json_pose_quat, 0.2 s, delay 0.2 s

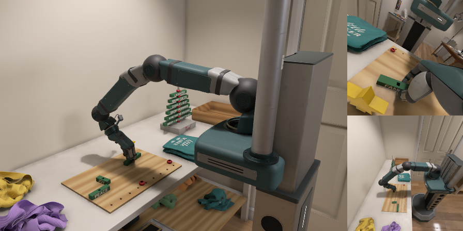R 552 57 774, -2 -21 -98, -99 11 0, 11, tips 15 28 124, 16 65 125, 6 44 74. Base. Camera -283 837 1371, 57 -75 -33, -80 -61 0
{"arm": {"position": [0.552, 0.057, 0.774], "rotation": [0.079, 0.663, -0.741, 0.072], "gripper": 0.011, "thumb": [0.015, 0.028, 0.124], "index": [0.016, 0.065, 0.125], "middle": [0.006, 0.044, 0.074]}, "base": [0.000, 0.000, 0.000]}

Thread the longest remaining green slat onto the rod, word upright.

{"arm": {"rotation": [0.080, 0.664, -0.740, 0.073], "gripper": 0.007, "thumb": [0.015, 0.030, 0.124], "index": [0.016, 0.063, 0.125], "middle": [0.006, 0.044, 0.075]}}
